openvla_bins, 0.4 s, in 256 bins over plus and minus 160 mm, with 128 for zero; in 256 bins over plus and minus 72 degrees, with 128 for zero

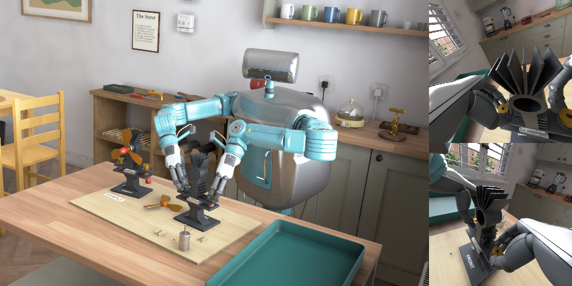R -99 136 1527, 36 91 23, -11 28 -95, 19, tips 15 30 124, 21 64 125, 4 64 125. L -8 160 1464, -41 87 27, 1 -29 96, 20, tips 15 -29 124, 22 -64 126, 4 -65 125. Base. Camera 707, 7 -95 -29

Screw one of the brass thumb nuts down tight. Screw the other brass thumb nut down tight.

128 128 129 124 180 144 5 129 137 125 128 123 126 128 126 127 128 128 128 124 175 142 7 129 116 124 127 136 126 128 132 127 128 128 128
